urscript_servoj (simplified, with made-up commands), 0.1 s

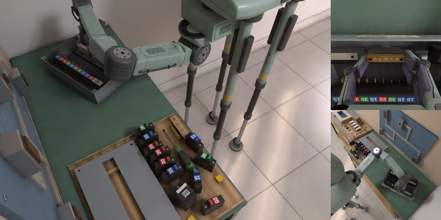R joints -12 109 82 109 70 91 62, 546 -326 69, 0 0 -100, -34 94 0, 73. Torso joints 559. Base. Camera 791 680 923, -32 -51 -80, -84 54 -1
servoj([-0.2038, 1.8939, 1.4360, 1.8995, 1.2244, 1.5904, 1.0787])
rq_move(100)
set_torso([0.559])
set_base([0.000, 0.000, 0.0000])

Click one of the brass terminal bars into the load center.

servoj([-0.2029, 1.8998, 1.4281, 1.8930, 1.2180, 1.5975, 1.0810])
rq_move(119)
set_base([0.000, 0.000, 0.0002])
